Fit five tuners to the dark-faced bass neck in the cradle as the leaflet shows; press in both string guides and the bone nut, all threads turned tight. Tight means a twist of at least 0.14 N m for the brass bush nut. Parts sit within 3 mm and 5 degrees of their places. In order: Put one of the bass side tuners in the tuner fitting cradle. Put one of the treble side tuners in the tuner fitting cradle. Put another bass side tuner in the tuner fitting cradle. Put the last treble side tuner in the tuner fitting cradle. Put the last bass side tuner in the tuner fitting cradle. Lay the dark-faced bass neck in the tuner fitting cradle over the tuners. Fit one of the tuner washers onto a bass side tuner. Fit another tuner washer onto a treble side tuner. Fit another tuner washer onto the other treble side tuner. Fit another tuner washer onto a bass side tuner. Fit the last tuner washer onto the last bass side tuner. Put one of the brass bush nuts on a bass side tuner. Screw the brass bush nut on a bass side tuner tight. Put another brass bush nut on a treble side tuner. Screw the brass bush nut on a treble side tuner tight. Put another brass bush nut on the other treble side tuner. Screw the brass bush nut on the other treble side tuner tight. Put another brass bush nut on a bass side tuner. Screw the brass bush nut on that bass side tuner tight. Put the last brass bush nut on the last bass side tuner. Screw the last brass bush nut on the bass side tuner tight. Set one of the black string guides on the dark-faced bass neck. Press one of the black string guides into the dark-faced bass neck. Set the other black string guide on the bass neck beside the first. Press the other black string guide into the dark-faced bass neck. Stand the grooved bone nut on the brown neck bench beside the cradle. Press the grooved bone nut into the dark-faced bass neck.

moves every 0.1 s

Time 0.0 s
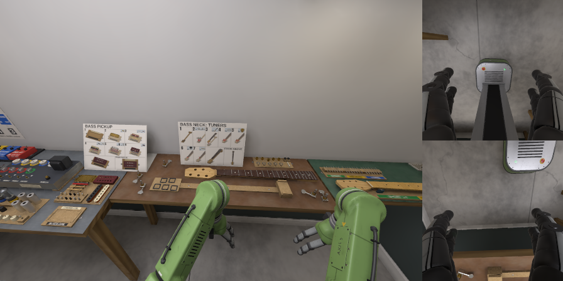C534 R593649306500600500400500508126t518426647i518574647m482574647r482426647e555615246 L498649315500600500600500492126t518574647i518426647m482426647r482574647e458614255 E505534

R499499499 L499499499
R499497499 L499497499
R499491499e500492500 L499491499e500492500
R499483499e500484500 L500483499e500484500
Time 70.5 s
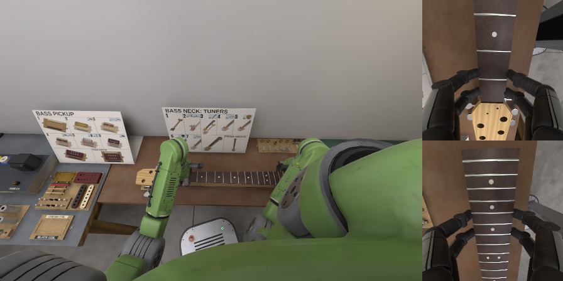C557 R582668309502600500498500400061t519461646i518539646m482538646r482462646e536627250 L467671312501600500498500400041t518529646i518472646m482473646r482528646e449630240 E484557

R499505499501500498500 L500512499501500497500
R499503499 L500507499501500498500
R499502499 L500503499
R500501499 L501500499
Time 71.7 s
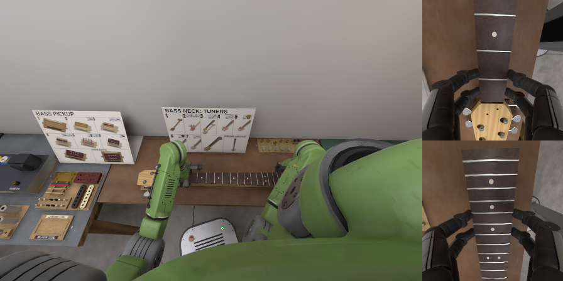C557 R581671309503600500498500400061t519461646i518539646m482538646r482462646e535629249 L466674312503600500498500400041t518529646i518472646m482473646r482528646e448632239 E484557

L500501496
R500498498 L501501497
R500498499 L501501498t500477492m500534486
R500498501 L501501499
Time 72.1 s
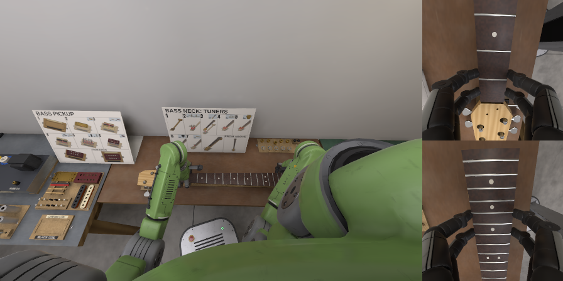C557 R581671309503600500497500400061t518461646i518539646m482538646r482462646e535629249 L467674312503600500498500400041t518529646i518472646m482473646r482528646e448632239 E484557

R500498502500499500500 L501501500
R499498502 L500502501
hold
R498499499 L499502499
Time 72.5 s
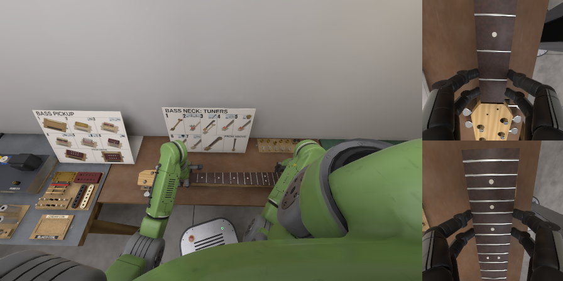C557 R581672310503600499498500400061t519461646i518539646m482538646r482462646e535629250 L466675312503600500498500400041t518529646i518472646m482473646r482528646e448632240 E484557

L498502498
R498498497 L499502497t500476492i500535485
R498498497 L499502496
R499498497 L500502496
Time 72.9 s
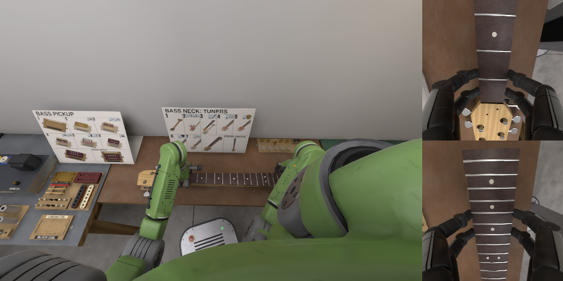C557 R581672309503600499498500400061t519461646i518539646m482538646r482462646e535629249 L466675312503600500498500400041t518529646i518472646m482473646r482528646e448633239 E484557

R500499498 L500503497
R500503500 L501505498500500501500
R500508501501500501500 L500506499500500502500
R499506501 L500505499
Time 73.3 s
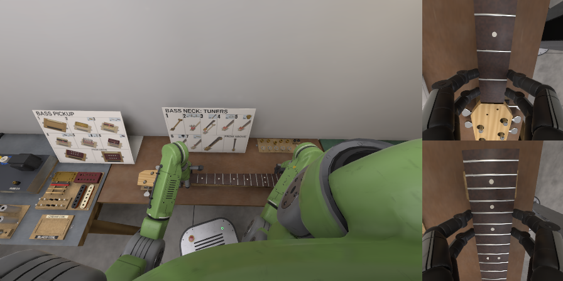C557 R582675309502600500498500400061t519461646i518539646m482538646r482462646e535630250 L467676312502600500498500400041t518529646i518472646m482473646r482528645e448633240 E484557

L500504499
hold
hold
R499490499 L499500498500500499500
R498483500500500498500 L499496499500500498500
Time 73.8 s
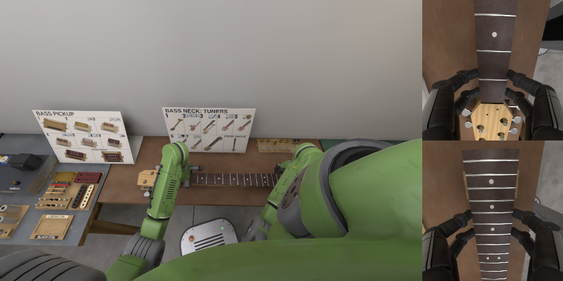C557 R581674309502600500498500400061t519461646i518539646m482538646r482462646e535630250 L466675312502600501498501400041t518529646i518472646m482473646r482528645e448633239 E484557

R498484500 L499495499
R499488499 L499494498
R499492499 L500494498
R499494499 L500495499
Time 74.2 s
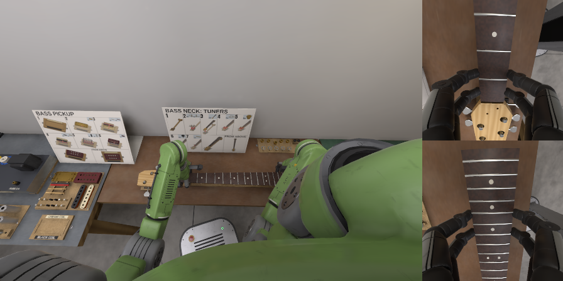C557 R581669309503600500498500400061t518461646i518539646m482538646r482462646e535628249 L467673312503600500498500400041t518529646i518472646m482473646r482528646e448632239 E484557

L500496499
hold
L500498499500500500500
L500498499
hold
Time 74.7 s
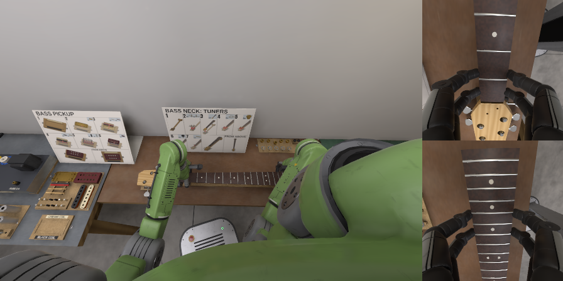C557 R581669309503600500498500400061t518461646i518539646m482538646r482462646e535628249 L466673312503600500498500400041t518529646i518472646m482473646r482528646e448632239 E484557

L500499498
R499500498 L500500498
R499502498 L500501498
R499502499 L500501499
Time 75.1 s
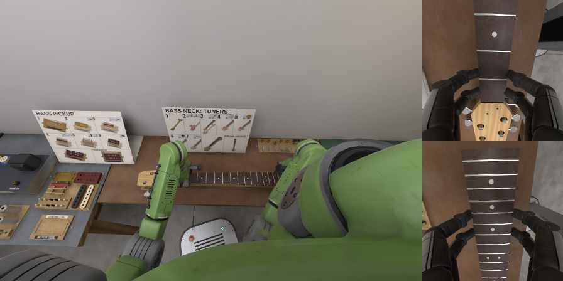C557 R581670309503600500498500400061t518461646i518539646m482538646r482462646e535628249 L466674312503600500498500400041t518529646i518472646m482473646r482528646e448632239 E484557

R499501500 L500500500
L499500500
R498499499 L499500499
R498499497m500476495r500525494 L499500497
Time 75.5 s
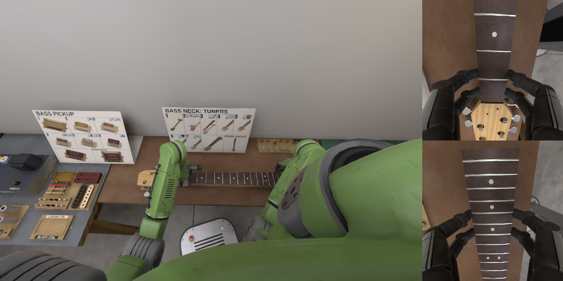C557 R581671309503600500498500400061t518461646i518539646m482538646r482462646e535628249 L466674312503600500498500400041t518529646i518472646m482473646r482528646e448632239 E484557

R499499496 L500500496
R500499497
L501500498
R501499500 L502501499
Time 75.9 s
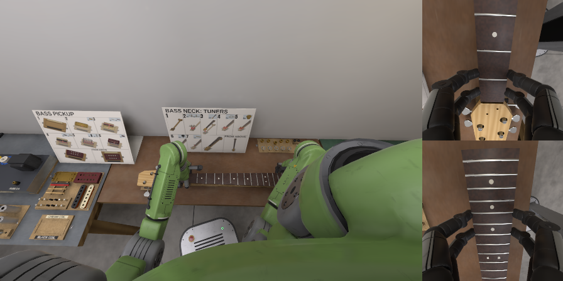C557 R581671308503600500498500400061t518461646i518539646m482538646r482462646e535628249 L466674311503600500498500400041t518529646i518472646m482473646r482528646e448633239 E484557

R501499501 L501501500
R500499502 L500501501
R498498502 L499501501
hold
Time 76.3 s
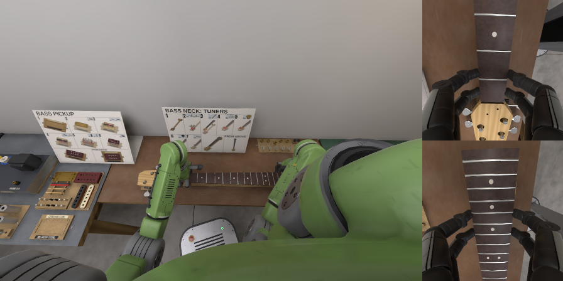C557 R581671310503600500498500400061t518461646i518539646m482538646r482462646e535629250 L466674312503600500498500400041t518529646i518472646m482473646r482528646e448633240 E484557

R497498499 L498501499
R497499497 L498501498
R498499496 L498502497
R499499496501500500500 L499502496
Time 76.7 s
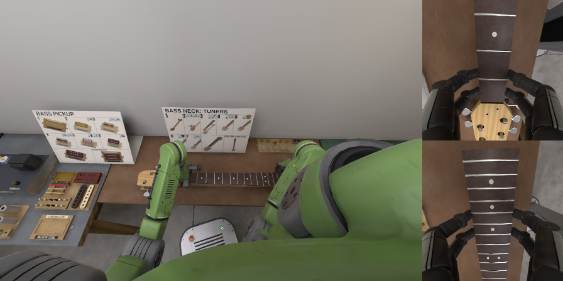C557 R581672309503600500498500400061t518461646i518539646m482538646r482462646e535629249 L466675312503600500498500400041t518529646i518472646m482473646r482528645e448633239 E484557

L500502496
R500498498 L501502497
R500498500 L501502499
R500498502 L501502500t501477492i499535485m499534486r499466487
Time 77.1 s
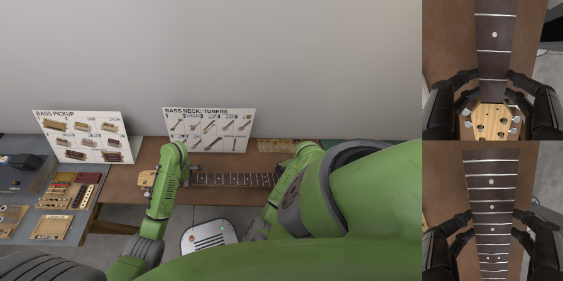C557 R581672309503600500498500400061t518461646i518539646m482538646r482462646e535629249 L467675312503600500498500400041t518529646i518472646m482473646r482528645e448633239 E484557

R499497502 L500502501
R499499501 L500503501
R499504500501500501500 L500504499500500501500
R499508498501500502500 L500506498t500475492i499535485m499534486r499465486
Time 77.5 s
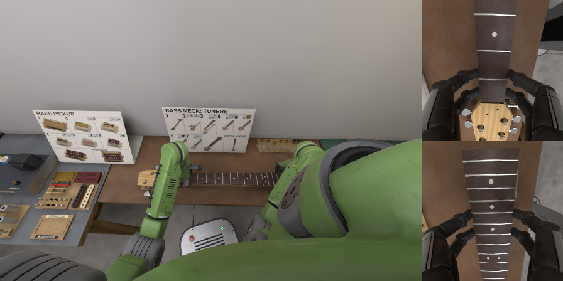C557 R581673310503600500498500400061t518461646i518539646m482538646r482462646e535629250 L466675312502600500498500400041t519529646i518472646m482473646r482528646e448633240 E484557

R499506498 L500506498501500501500i499536485m499535485r499465486
hold
hold
Lt500476492i499535485m499534486r499465486
R498496499 L499502498
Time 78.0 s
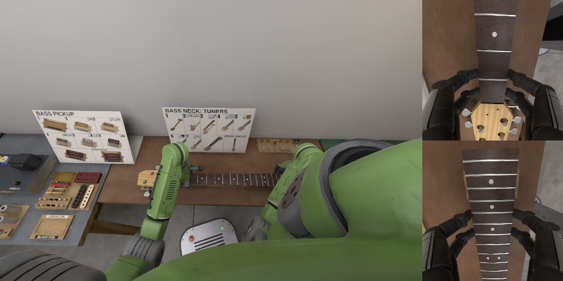C557 R581675309501600500498500400061t519461646i518539646m482538646r482462646e535630250 L466676312501600501498501400041t519529646i518472646m482473646r482528646e448633239 E484557

R498490499500500499500 L499500499499500499500
R498484499500499498500 L499497499500500498500
R498484500 L499495498
R498488499 L499494498500500499500
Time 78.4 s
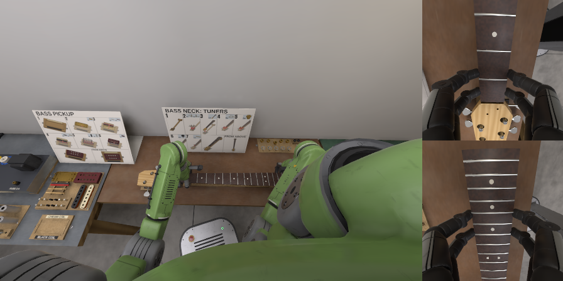C557 R581671309503600500498500400061t519461646i518539646m482538646r482462646e535628249 L466674312503600501498501400041t518529646i518472646m482473646r482528646e448633239 E484557

R499492499 L500494499
R499494499 L500495499
R499497499500500500500 L500496499
R499498498
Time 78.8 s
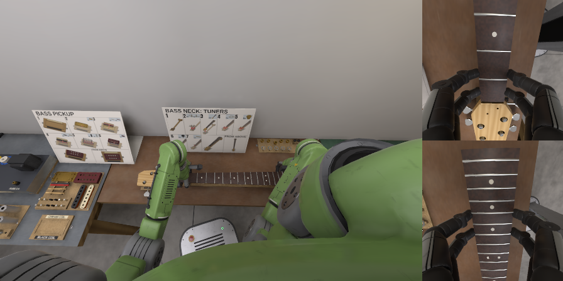C557 R581669309503600500498500400061t519461646i518539646m482538646r482462646e535628249 L466673312503600500498500400041t518529646i518472646m482473646r482528646e448632239 E484557

hold
hold
R499501498 L500500499
R499502498 L500501499
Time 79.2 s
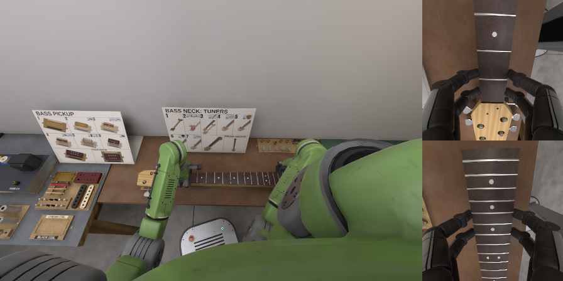C557 R581669309503600500498500400061t519461646i518539646m482538646r482462646e535628249 L466673312503600500498500400041t518529646i518472646m482473646r482528646e448632239 E484557

R499502498 L500501498
R499502498 L500501498
R499501497 L500501497
R500500497 L501500496
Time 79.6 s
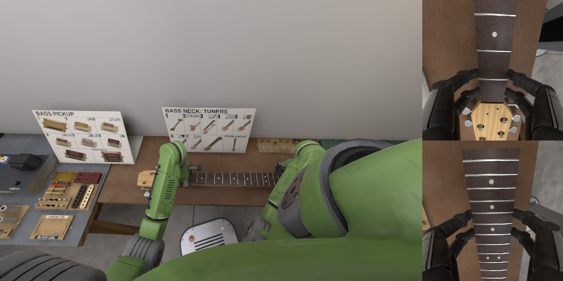C557 R581670308503600500498500400061t519461646i518539646m482538646r482462646e535628249 L466674311503600500498500400041t518529646i518472646m482473646r482528646e448633239 E484557

R500499498 L501500497
R500499500 L501500500
R500499502 L501500501
R499499502 L500500502
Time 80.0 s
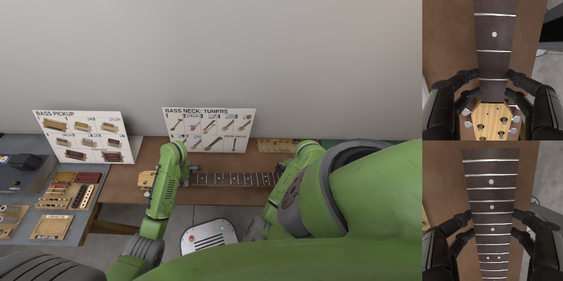C557 R582671309503600500498500400061t519461646i518539646m482538646r482462646e535628249 L467675312503600500498500400041t518529646i518472646m482473646r482528646e448633239 E484557

R498499501 L499500502
R497499500 L498499501
R497499498 L498499499
R497500496 L498499497
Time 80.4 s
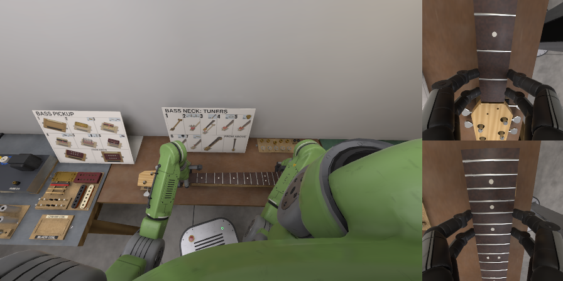C557 R581671310503600500498500400061t519461646i518539646m482538646r482462646e535629250 L466675312503600500498500400041t519529646i518472646m482473646r482528646e448633239 E484557

R498500495 L498499496
R499499495 L499500496
L501500497
R500499498
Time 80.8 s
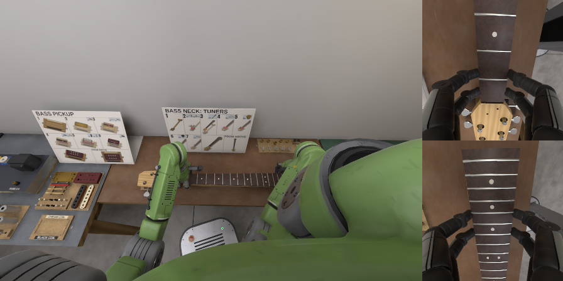C557 R581671308503600500498500400061t519461646i518539646m482538646r482462646e534629248 L466675311503600500498501400041t518529646i518472646m482473646r482528646e448633238 E484557

R500499501 L501500499
R500499502 L501500501
R499499502 L500500502
R498499501 L499500502
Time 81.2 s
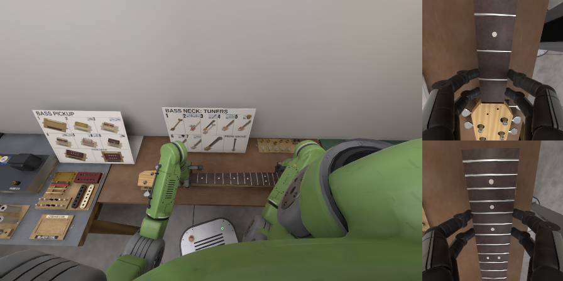C557 R581672310503600500498500400061t519461646i518539646m482538646r482462646e535629250 L467675312503600500498500400041t518529646i518472646m482473646r482528646e448633239 E484557

R497499500 L498501501
R497499498 L498501499
R497499497 L498501498
R497500496 L498502497
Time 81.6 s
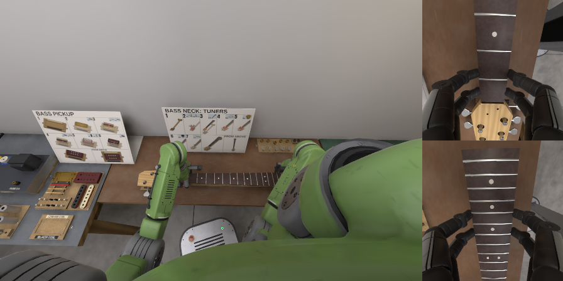C557 R581672309503600500498500400061t519461646i518539646m482538646r482462646e534629249 L466675312503600500498500400041t519529646i518472646m482473646r482528646e447633239 E484557

R498505498501500501500 L499503498501500501500
R500509499501500502500 L500505499501500502500
R500507500
R499501500
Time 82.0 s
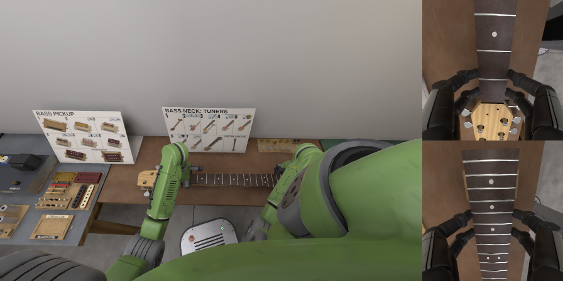C557 R581675309501600500498500400061t519461646i518539646m482538646r482462646e534630250 L466676312501600501498501400041t519529646i518472646m482473646r482528646e448633239 E484557

hold
L499503499
R499497499
R498491499501500499500 L499500499500500499500
R498484499501500498500 L499496499500500498500
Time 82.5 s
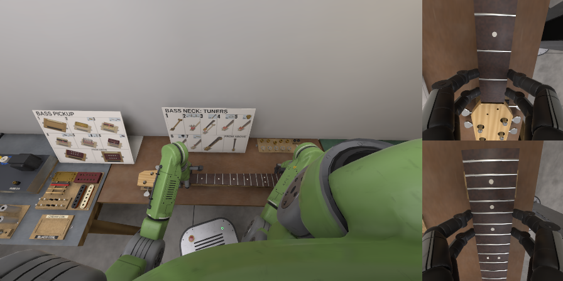C557 R581673309502600500498501400061t519461646i518539646m482538646r482462646e534630249 L466675312502600500498501400041t519529646i518472646m482473646r482528646e448633239 E484557

R498484500 L499494499
R498489499500500499500 L499493499
R499493499 L499493499
R499494498 L500494499
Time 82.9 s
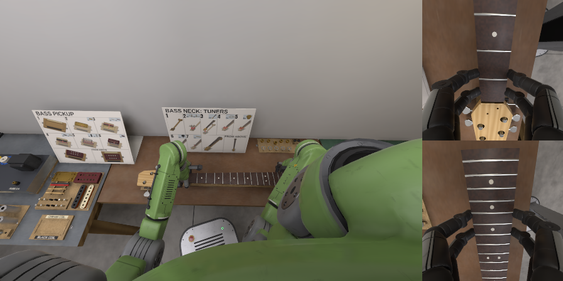C557 R581669309503600500498500400061t518461646i518539646m482538646r482462646e535628249 L466673312503600501498501400041t519529646i518472646m482473646r482528646e448633239 E484557

hold
L500497498
hold
L500498499
R500499499
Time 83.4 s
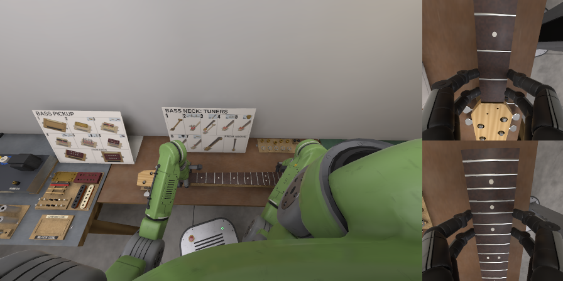C557 R581669309503600500498501400061t518461646i518539646m482538646r482462646e535628249 L466673312503600501498501400041t519529646i518472646m482473646r482528646e448632239 E484557

R500500499 L500500499
R499501499 L500501499
R499501499 L500501499
R500501499 L500501499
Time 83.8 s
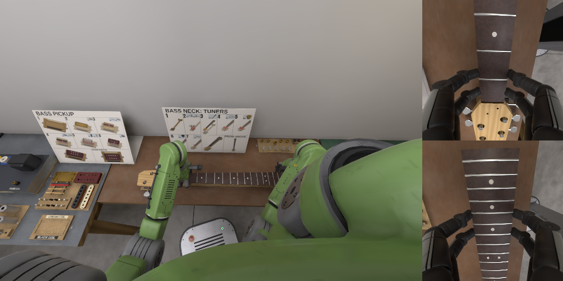C557 R581670309503600500498500400061t518461646i518539646m482538646r482462646e535628249 L466674312503600501498501400041t519529646i518472646m482473646r482528646e448633239 E484557

R500501500 L501500500
R500500502 L501500501
R499499501 L500500501
R498499499 L499500500
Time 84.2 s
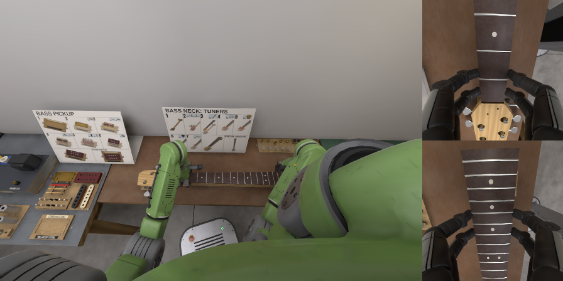C557 R581671310503600500498500400061t518461646i518539646m482538646r482462646e535629250 L466674312503600500498501400041t519529646i518472646m482473646r482528646e448633240 E484557

R497499497 L498500498
R497499496 L498501497500500500500
R499498495 L499501496
R500498495 L500501495
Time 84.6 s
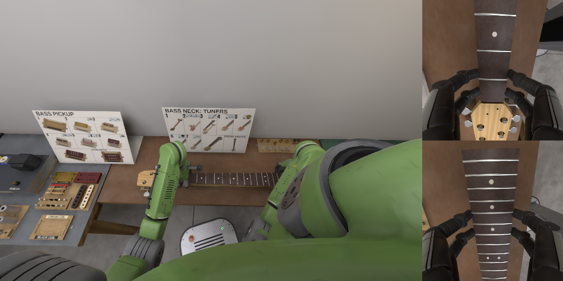C557 R581671309503600500498500400061t518461646i518539646m482538646r482462646e534629249 L466674311503600500498500400041t519529646i518472646m482473646r482528646e448633239 E484557

R500498497 L501501497
R501498499 L502501498
R501498502 L501501500
R500499503 L501501502
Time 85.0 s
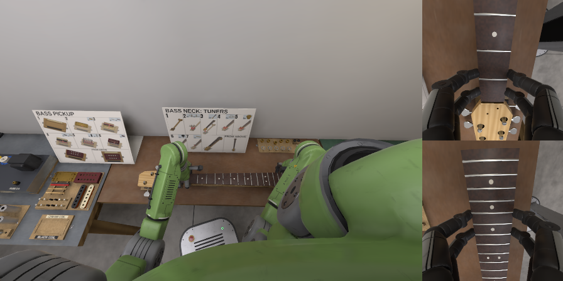C557 R582671309503600500498501400061t518461646i518539646m482538646r482462646e535629249 L467675312503600500498500400041t519529646i518472646m482473646r482528646e448633239 E484557

R499499502i501476496m501476496r501525494 L500500503
R498499501 L498498502
R497499499 L498498500
R497499497 L497499499
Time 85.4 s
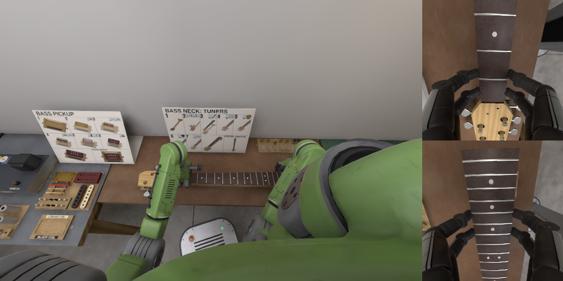C557 R581671310503600500498500400061t518461646i518539647m482538647r482462646e535629250 L466675312503600500498500400041t519529646i518472646m482473646r482529646e448633240 E484557

R497499495 L498499497
R498499495 L499499496
R499499496
R500499497 L501499497
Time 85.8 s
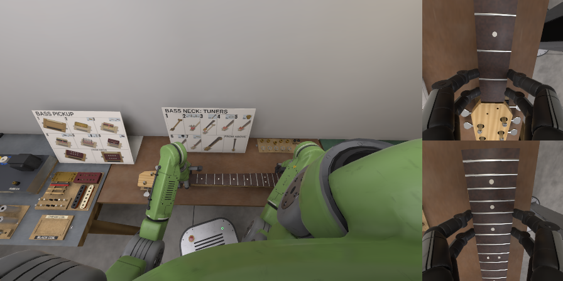C557 R581672308503600500498500400062t518461646i518539647m482538647r482462646e534629248 L466676311503600500498501400041t519529646i518472646m482473646r482528646e448633238 E484557

R500499499 L501499498
R500500501t500515497i501476495m501477495r501524494 L501499500
R500505501500500501500 L500501501500500501500
R499509500500500502500 L500502500
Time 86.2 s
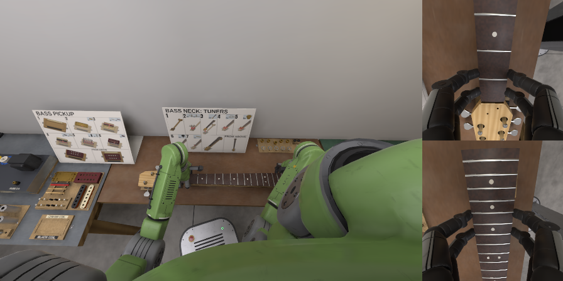C557 R582674309502600500498500400062t518461646i518539647m482538647r482462646e535629249 L467676312502600500498500400041t519529646i518472646m482473646r482528646e448634239 E484557

R499507499 L500501499500500501500
hold
L499499499
hold
R499499498i501476495m501476495r501524494
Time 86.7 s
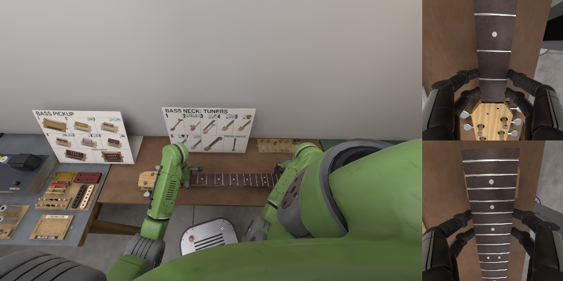C557 R581675309502600500498500400062t519461646i518539647m482538647r482462646e535630249 L466677312502600500498500400041t519529646i518472646m482473646r482528646e448634239 E484557

R499503498 L500500499500500501500
R499507499501500501500 L500502499
R499508499 L500503499500500501500
R499506499500500501500 L500503499
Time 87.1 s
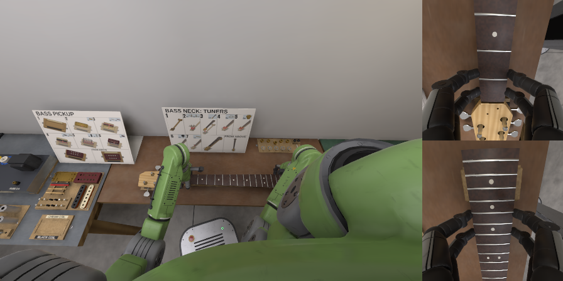C557 R581678309501600500498500400062t519461646i518539647m482538647r482462646e534631249 L466678312500600500498500400041t519529646i518472646m482473646r482528646e448634239 E484557

R499503499 L500502499
R499501499 L500501499
L500501499
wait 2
R500498499
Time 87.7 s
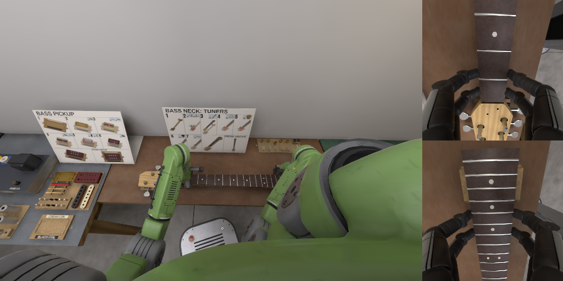C557 R582679309500600500498500400062t519461646i518539646m482538647r482462646e535631250 L467679312500600500498500400041t519529646i518472646m482473646r482528646e448634239 E484557

hold
hold
hold
R499500500t500510499i501485498m501485498r501515497 Lt500485496i500522493m500521493r500478493
Rt500502500i500497500m500497500r500503500 Lt500498499i500504499m500504499r500496499
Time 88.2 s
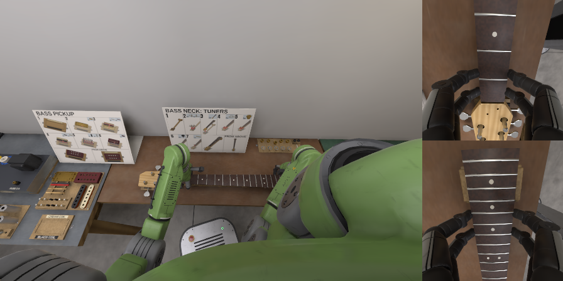C557 R582679309500600500498500400062t519461646i518539647m482539647r482462646e535631250 L467679312500600500498500400041t519530646i518472646m482473646r482529646e448634239 E484557

Rt500499500i500501500m500501500r500499500 Lt500501500i500499500m500499500r500501500
Rt500498500i500501500m500501500r500499500 Lt500501500i500499500m500499500r500501500
Rt500498500i500501500m500501500r500498500 Lt500502500i500499500m500499500r500501500
Rt500498500i500502500m500502500r500498500 Lt500502500i500498500m500498500r500502500
Rt500496500i500505500m500506500r500494500 Lt500504500i500496500m500496500r500504500
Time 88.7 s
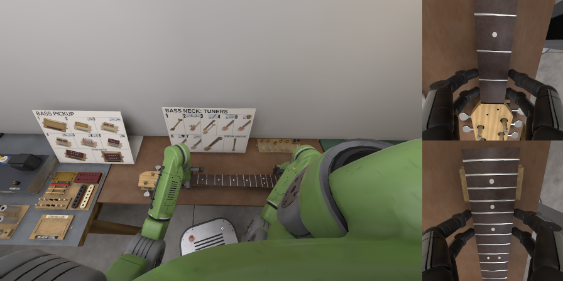C557 R582679309500600500498500400068t519458646i518542647m482541647r482459646e535631250 L467679312500600500498500400047t519533646i518469646m482470646r482531646e448634239 E484557

R500499499i500505500r500495500 Lt500502500m500497500r500503500
Ri500503500m500503500 Lm500496500
Li500498500r500502500
R500496499 L499495499i500498501
